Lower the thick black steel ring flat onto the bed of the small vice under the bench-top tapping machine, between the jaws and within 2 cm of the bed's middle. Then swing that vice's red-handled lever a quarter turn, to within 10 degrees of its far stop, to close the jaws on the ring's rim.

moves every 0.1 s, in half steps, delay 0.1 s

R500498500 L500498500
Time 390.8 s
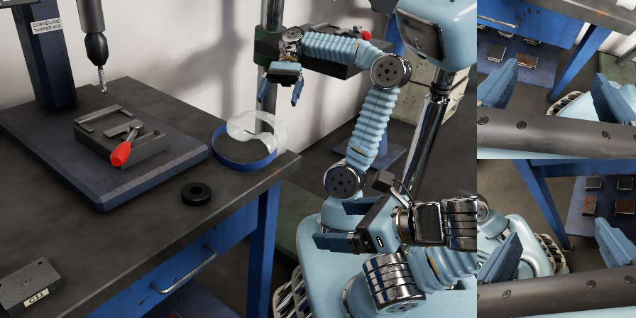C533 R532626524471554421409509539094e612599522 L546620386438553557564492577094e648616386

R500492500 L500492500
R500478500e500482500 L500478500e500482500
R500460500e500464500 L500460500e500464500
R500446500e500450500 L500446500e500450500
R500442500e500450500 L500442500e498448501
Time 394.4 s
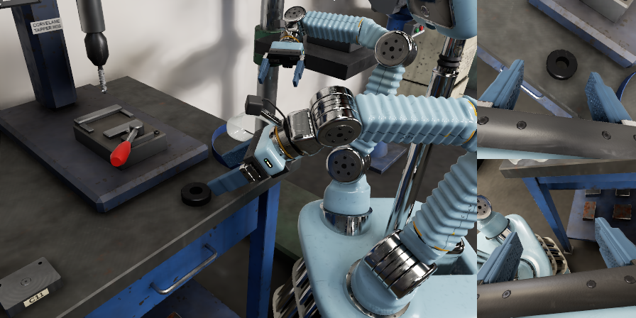C533 R532610524471554421409509539094e612583522 L495604400423561519524499597080e618583397

L479514511
L463526520499498503500
L454534524500496504500
L453538527500496504500e467490506
L459538524500496504500e466492513
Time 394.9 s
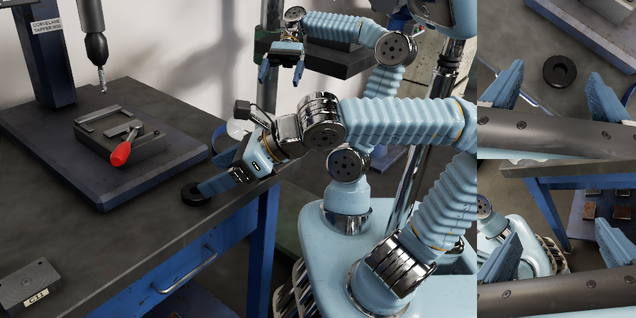C533 R532610524471554421409509540094e612583522 L489609403422561517522500598080e614581396

L468536517e472494515
L479532507e481496508
L488526502
L494518501
hold
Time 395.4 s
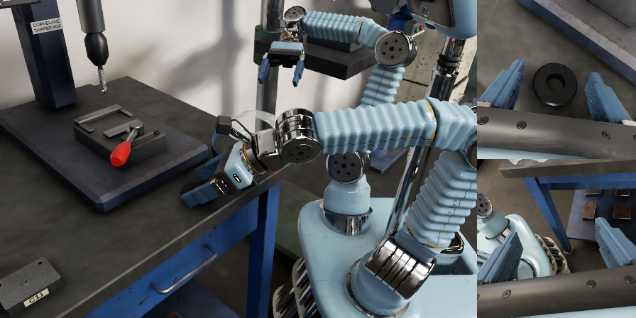C533 R532610524471554421409509540094e612583522 L481617406421559516520501598080e608580399

hold
hold
L502498499500500500460
L502498499500500500460
L502498499500500500460
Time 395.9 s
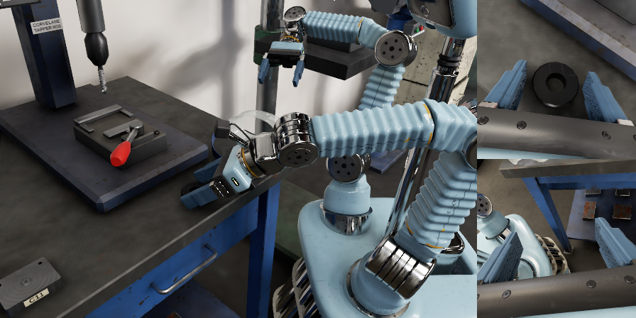C533 R532610524471554421409509539094e612583522 L481619407421559516520501598066e607580398

L502496499501500502460
L502496499501500502490
L502496499500500500490
L502496499500500500490
hold
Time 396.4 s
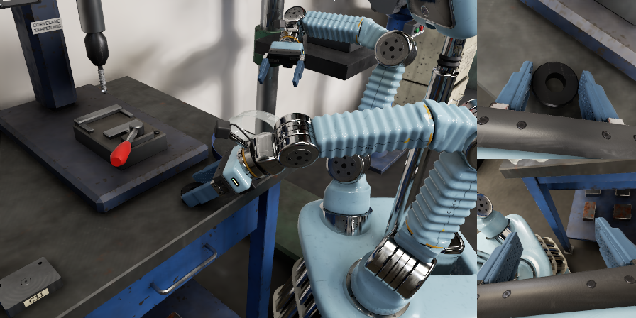C533 R532610524471554421409509539094e612583522 L481619407421559516520501598059e607580398

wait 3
L500480500
L501462502
L498438505
L495422512500502500500e490498524
L488410520e476496536
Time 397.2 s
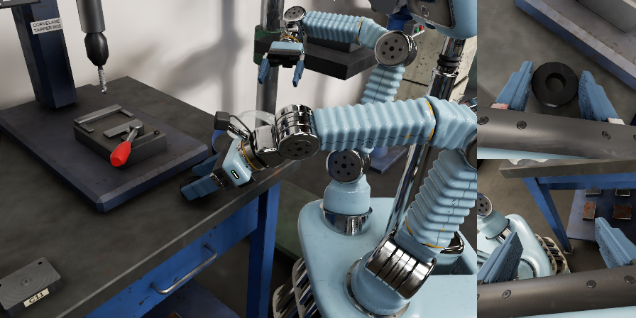C533 R532610524471554421409509539094e612583522 L481613407421559516521501598059e607580399

L480404531501502502500e466496543
L470406546501502502500e453496552
L462414556501504502500e441498563
L451430565e430502560
L442442570e423506550
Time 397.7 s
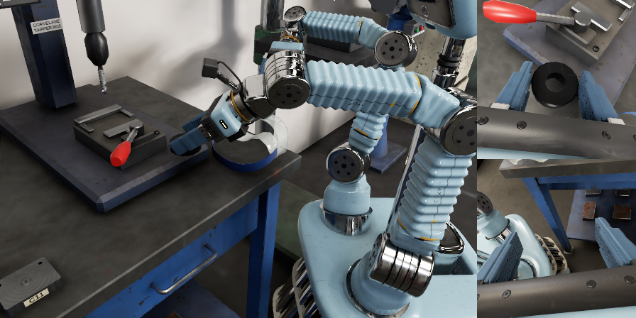C533 R532610524471554421409509540094e612583522 L475593415422560518522500597059e598579410

L434456572501502502500e416510542
L429468572e414516543
L423484568502504504500e412522543
L421494565e410528539
L432502550
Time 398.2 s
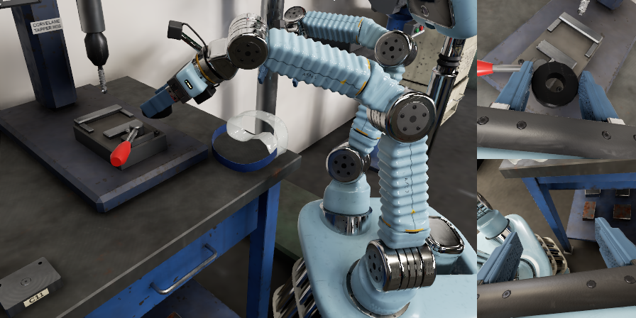C533 R532610524471554421409509540094e612583522 L459584433422560519524500597059e578582422

L451502535501502502500
L475500518
L491496505
hold
L504494498
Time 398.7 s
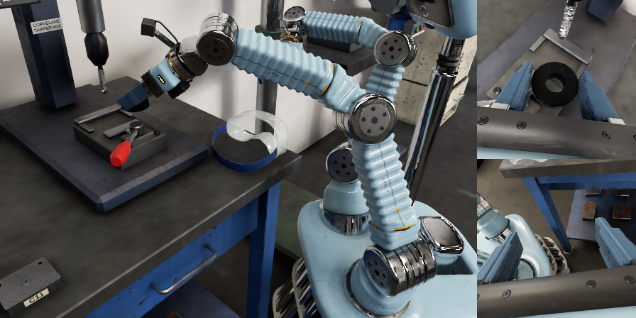C533 R532610524471554421409509540094e612583522 L448586441422559521526500597059e565587426

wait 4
L504494495
hold
hold
L502496499
hold
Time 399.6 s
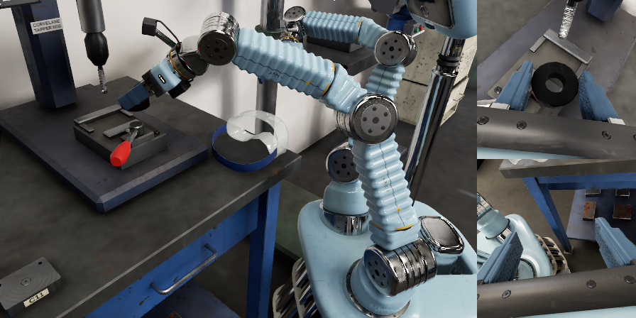C533 R532610524471554421409509539094e612583522 L448585440422559521526500597059e565586426

L496500500
L486506503
L470514507
L457520509501498502500
L451522510
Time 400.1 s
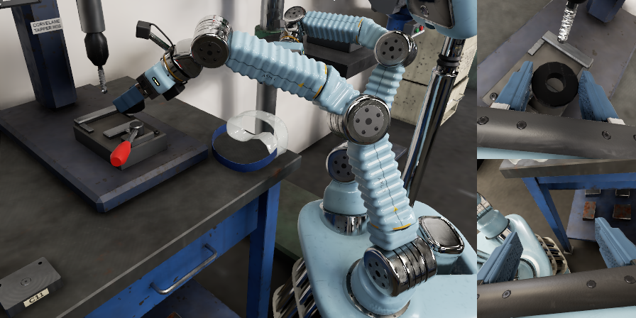C533 R532610525471554421409509540094e612583522 L444588442422559521526500597059e563588427

L452522512
L457520509
L465518507
L478518505
L489518501
